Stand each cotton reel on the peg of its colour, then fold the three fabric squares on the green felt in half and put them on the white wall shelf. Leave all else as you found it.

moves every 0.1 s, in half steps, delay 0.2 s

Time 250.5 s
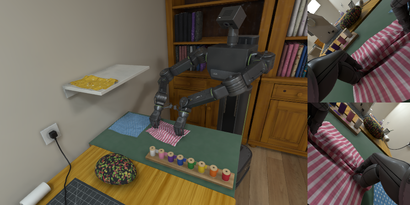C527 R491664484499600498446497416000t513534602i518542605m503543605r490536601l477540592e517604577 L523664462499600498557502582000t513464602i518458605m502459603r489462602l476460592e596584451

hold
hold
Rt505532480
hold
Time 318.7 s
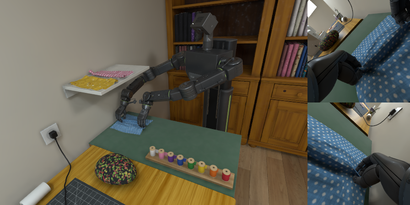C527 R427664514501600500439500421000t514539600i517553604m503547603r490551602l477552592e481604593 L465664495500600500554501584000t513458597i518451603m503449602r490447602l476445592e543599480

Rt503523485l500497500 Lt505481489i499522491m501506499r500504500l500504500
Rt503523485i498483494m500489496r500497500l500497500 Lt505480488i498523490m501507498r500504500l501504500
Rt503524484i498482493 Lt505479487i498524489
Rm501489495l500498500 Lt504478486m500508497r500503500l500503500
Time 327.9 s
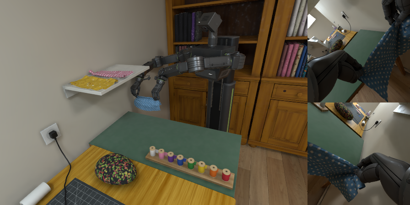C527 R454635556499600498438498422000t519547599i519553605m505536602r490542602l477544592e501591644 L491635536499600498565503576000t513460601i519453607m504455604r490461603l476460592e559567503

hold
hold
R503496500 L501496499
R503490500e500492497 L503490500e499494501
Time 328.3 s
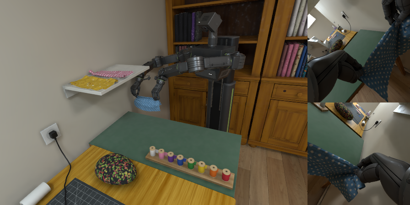C527 R454635556499600498438497422000t519547599i519553605m505536602r490542602l477544592e501591644 L491635536499600498565503576000t513460601i519453607m504455604r490461603l476460592e559567503

R503480500e499482496 L503480500e501484501
R503468500e499470496 L504470499e499472501
R503458500e499460496 L504458499e499462501
R503446500e500450497 L504446499e499450501
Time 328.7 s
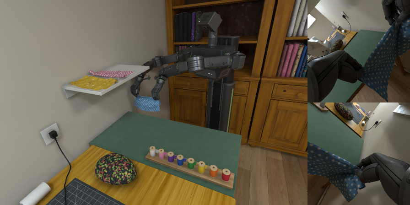C527 R454634556499600498438498422000t519547599i519553605m505536602r490542602l477544592e501590644 L491634536499600498565503576000t513460601i519453607m504455604r490461603l476460592e559566503

R503436500e499440496 L503436500e500440503
R501426499e497434497 L503426500e500434503
R501422499e497436497 L503424500e500434500
R503428500e497438497 L503428500e500436500
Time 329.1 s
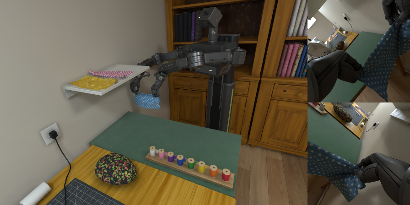C527 R454625556499600498438498422000t519547599i519553605m505536602r490542602l477544592e501580644 L491626536499600498565503576000t513460601i519453607m504455604r490461603l476460592e559556503

R503432500e499440499 L504434499e500440500
R503440500e499444499 L504440499e499444501
R503442500e500446497 L504444499e499448501
R503442500e500444497 L501442499e499446501
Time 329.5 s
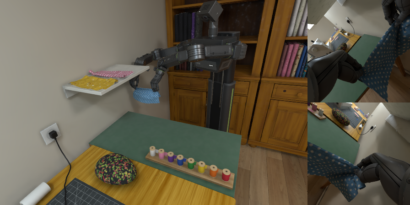C527 R454616556499600498438498422000t519547599i519553605m505536602r490542602l477544592e501573644 L491616536499600498565503576000t513460601i519453607m504455604r490461603l476460592e559549503

R503438500e500440497 L501440499e499442501
R504436499e499438496 L504436499e499440501
R504434499e499436496 L504434499e499438501
R504434499e499436496 L504434499e499438501
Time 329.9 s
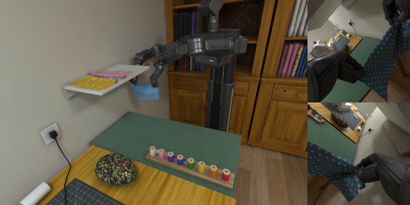C527 R454607556499600498438498422000t519547599i519553605m505536602r490542602l477544592e501564644 L491607536499600498565503576000t513460601i519453607m504455604r490461603l476460592e559540503

R503432500e499436496 L503434500e500436503
R503432500e499436496 L503434500e500436503
R503430500e497436497 L503430500e500436503
R503440500e499444496 L504440499e499444501
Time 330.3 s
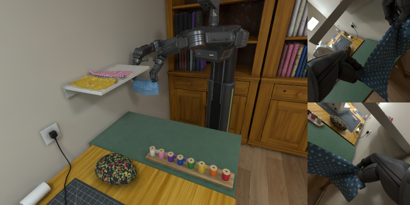C527 R454597556499600498438498422000t519547599i519553605m505536602r490542602l477544592e501554644 L491597536499600498565503576000t513460601i519453607m504455604r490461603l476460592e559530503

R503438500e499444496 L504438499e499444501
R503440500e499442496 L504440499e499444501
R501434499e499438496 L503436500e499440501
R503434500e499438496 L503436500e500440503
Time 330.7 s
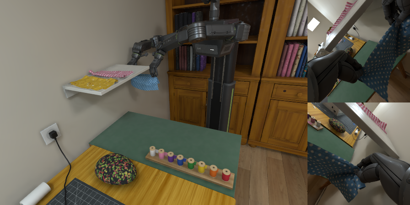C527 R454588556499600498438498422000t519547599i519553605m505536602r490542602l477544592e501545644 L491588536499600498565503576000t513460601i519453607m504455604r490461603l476460592e559521503

R503434500e499438496 L503436500e500440503
R504436499e499438496 L504436499e499440501
R504436499e499438496 L504436499e499440501
R504436499e499438496 L504436499e499438501
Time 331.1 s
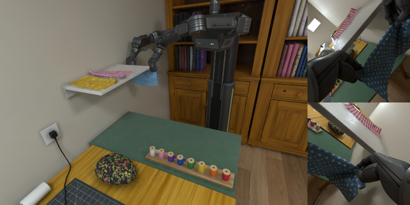C527 R454578556499600498438498422000t519547599i519553605m505536602r490542602l477544592e501535644 L491578536499600498565503576000t513460601i519453607m504455604r490461603l476460592e559511503

R503438500e500438497 L504438499e498440504
R503444500e500440497 L504446499e498442504
R503454500e500448497 L504454499e498452504
R503466500e499462496 L504466502e498466504
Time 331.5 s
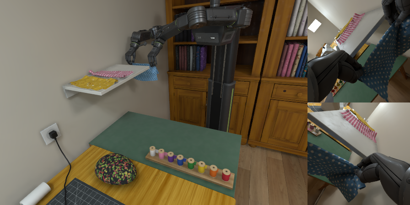C527 R454567556499600498438497422000t519547599i519553605m505536602r490542602l477544592e501523644 L491568536499600498565503576000t513460601i519453607m504455604r490461603l476460592e559499503

R503478500 L504478502
hold
hold
hold
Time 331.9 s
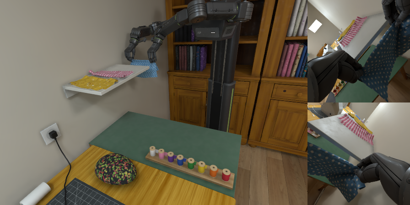C527 R454563556499600498438498422000t519547599i519553605m505536602r490542602l477544592e501519644 L491563536499600498565503576000t513460601i519453607m504455604r490461603l476460592e559495503

L504496499
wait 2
R500496497 L500496497
R496494496 L496492496
R489490491 L489490491500502500500
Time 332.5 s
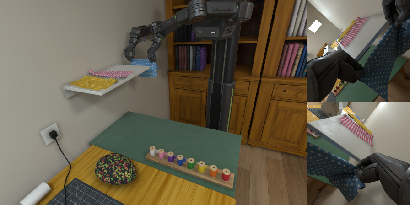C527 R454562556499600498438498422000t519547599i519553605m505536602r490542602l477544592e501518644 L491563536499600498565503576000t513460601i519453607m504455604r490461603l476460592e559495503

R484486488 L484486488e499508501
R477482483 L477482483499504501500e500516497
R471480478 L471480480499506501500e500518497
R469480472499502501500 L467480473e502522496
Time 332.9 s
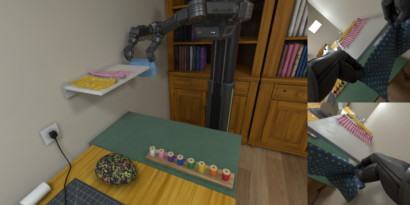C527 R452561555499600498438498422000t519547599i519553605m505536602r490542602l477544592e500519642 L489561535499600498566502575000t513460601i519453607m504455604r490461603l476460592e559495503

R466482466 L465482467500506503500e500526494
R468486459498502504500 L466486460500506503500
R471490456 L469490455500506503500e503526486
R474494454 L474494451499506501500
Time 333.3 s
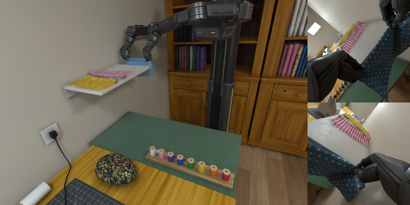C527 R446559550499600497437497422000t519547599i519554605m505536602r490542602l477544592e498519635 L483559530498600497568503573000t513460601i519453607m504455604r490461603l476460592e559499502

R475498452 L477500451499506501500
R477502451 L478502450499506501500
R477502451499502501500 L478504450500506503500e503530489
R477504451497502503500 L477504451500506503500
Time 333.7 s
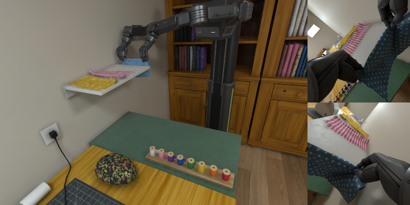C527 R442558544498600497437497422000t519547599i519554605m505536602r490542602l477544592e496519629 L479558524498600497570504571000t513460601i519453607m504455604r490461603l476460592e560501500

R478506450 L477506451500506503500
R479506451 L478508450499506501500
R479506454 L479506454499506501500
R482504460 L483504458499506501500e499522501
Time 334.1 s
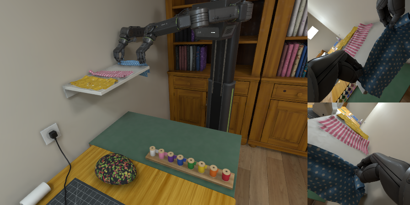C527 R437559536498600496437496423000t519547599i519553605m505536602r490542602l477544592e495520620 L474559516497600497572504569000t513460601i519453607m504455604r490461603l476460592e560504498

R486502467 L486502464e500524503
R490500474500502503500 L490502471
R494498481 L495500480
L498500489
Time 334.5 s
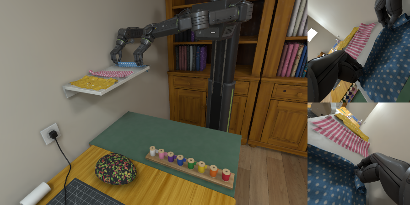C527 R434560530497600496437495423000t519547599i519554605m505536602r490542602l477544592e495520611 L471560510497600497574505567000t513460601i519453607m504455604r490461603l476460592e561507498

hold
R503498497
hold
hold
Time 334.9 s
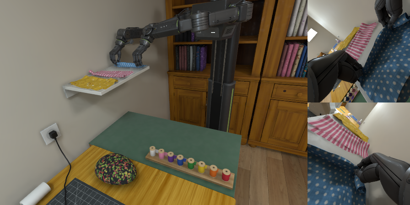C527 R433560528497600496436495423000t519547599i519554605m505536602r490542602l477544592e495520608 L470560508496600496574505567000t513460601i519453607m504455604r490461603l476460592e561508498

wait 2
L506498500500502500500
B502501500
B504502500
B506503500
hold
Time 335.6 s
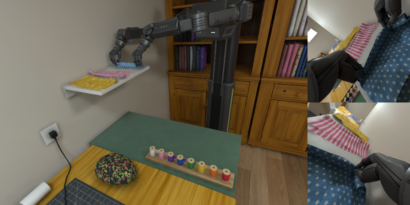C527 R433560528497600496436495423000t519547599i519554605m505536602r490542602l477544592e495520607 L470560508496600496575505566000t513460601i519453607m504455604r490461603l476460592e561508498

hold
B501500500
hold
B502501500
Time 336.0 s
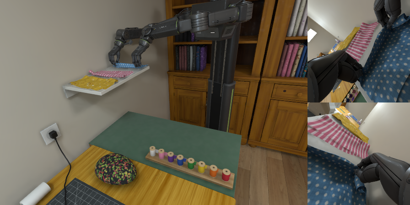C527 R432561526497600496436495423000t519547599i519554605m505536602r490542602l477544592e494520606 L469561506497600497575505566000t513460601i519453607m504455604r490461603l476460592e560508496

B502501500
B503502500
B503502500
B504502500
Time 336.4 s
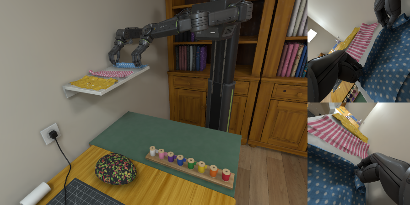C527 R432560526497600496436495423000t519547599i519554605m505536602r490542602l477544592e494520605 L469560506496600496575505566000t513460601i519453607m504455604r490461603l476460592e560508495

B504502500
B505502500
B505502500
B505502500
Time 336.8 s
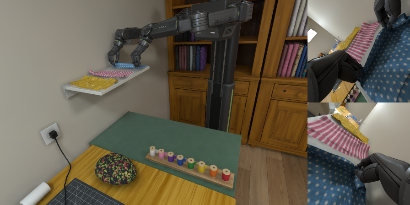C527 R431561524497600496436495423000t519547599i519554605m505536602r490542602l477544592e493520604 L468560504496600496575505566000t513460601i519453607m504455604r490461603l476460592e559508494

B505503500
B505503500
B505503500
B504502500
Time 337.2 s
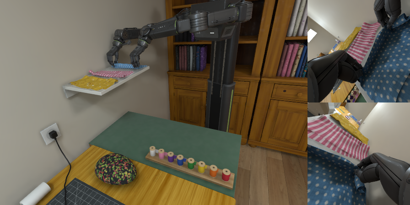C527 R430561522497600496436495423000t519547599i519554605m505536602r490542602l477544592e492520602 L467561502496600496575505566000t513460601i519453607m504455604r490461603l476460592e558508492

B504502500
B504502500
B505502499
B504502499
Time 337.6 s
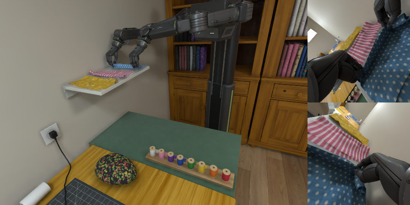C527 R429561520497600496436495423000t519547599i519554605m505536602r490542602l477544592e491520600 L466560500496600496575505566000t513460601i519453607m504455604r490461603l476460592e557508490

B503502500
B502501501
B502501500
hold
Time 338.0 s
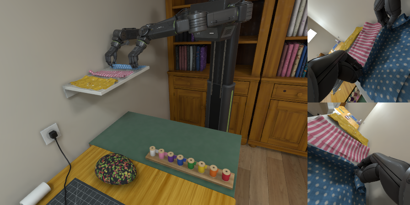C527 R428561519497600496436495423000t519547599i519554605m505536602r490542602l477544592e490520598 L465561499497600496575505566000t513460601i519453607m504455604r490461603l476460592e556508488

B501501500
L504498499
hold
hold
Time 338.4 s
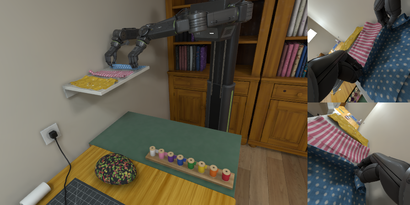C527 R428561518497600496436495423000t519547599i519554605m505536602r490542602l477544592e490520598 L465560498496600496575505566000t513460601i519453607m504455604r490461603l476460592e556508488

hold
hold
R504498499t499518488i498480492m499498499r500502500l500502500 L504498499t504476485i496525488m500507496r500499500l500498500
R502500496t496501498i498489496m499507501r500507500l499506501 L502500496t502492496i498510496m500500499r499493500l499491501
R502500493t494483504i498499499m500516503r500509500l500511500 L502500493t500511503i499496498m500492501r499483502l499487500
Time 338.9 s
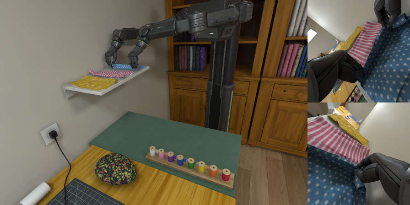C527 R428561518497600496436495423000t519547599i519554605m505536602r490542602l477544592e490520598 L465560498496600496575505566000t513460601i519453607m504455604r490461603l476460592e556508488

R499500490t494477506i498502500m499516503r500511500l500509500 L499500490t500517504i499489499m500490501r500488500l500486500
R498498489t494474506i499503500m499518503r500508500l500506500 L499500487t500521504i499489498m500490501r501493499l501492499
R496498487t497484503m499510502l500505500 L498498486t500513502i499493499m500495500r501496498l501494500
R496496484t500496500i500501500m500504501 L498498486t500504501i499499500l501497500
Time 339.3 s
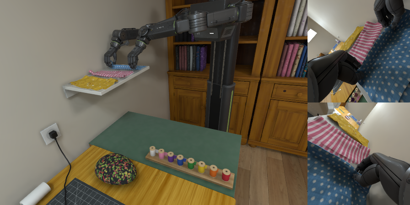C527 R427561517497600496436495423009t514530603i518554605m504550604r490553602l476554592e490520596 L464561497496600496575505566011t513470603i518447606m503447605r489448603l476446592e556508488

R495498483m500499500 L498498486i500502500m500501500r500497500
R495496483 L498498486t500498500
R495496483t500502500 L496496484i500501500
R496494484 L498496486
